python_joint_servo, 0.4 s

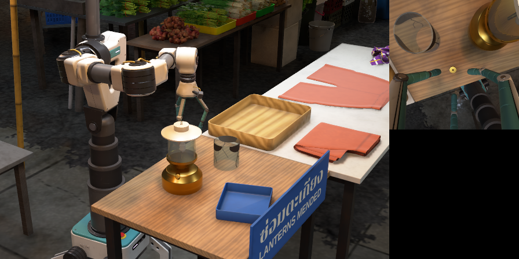R joints 102 26 -95 134 95 -84 -104, 386 21 140, 0 0 -100, -86 -51 0, 73, tips 0 -43 199, 37 22 199, -37 22 199. Torso joints 327. Base. Camera 1297 -1847 1092, -39 82 -42, 90 43 0
arm.servo_j([1.788, 0.453, -1.665, 2.333, 1.663, -1.461, -1.810])
arm.gripper.move(0.073)
arm.move_thumb(0.000, -0.043, 0.199)
arm.move_index(0.037, 0.022, 0.199)
arm.move_middle(-0.037, 0.022, 0.199)
torso.move(0.327)
base.move(0.000, 0.000, 0.000)

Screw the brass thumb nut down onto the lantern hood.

arm.servo_j([1.641, 0.416, -1.825, 2.313, 1.411, -1.385, -1.880])
arm.move_thumb(0.000, -0.042, 0.199)
arm.move_index(0.038, 0.023, 0.199)
arm.move_middle(-0.038, 0.022, 0.199)
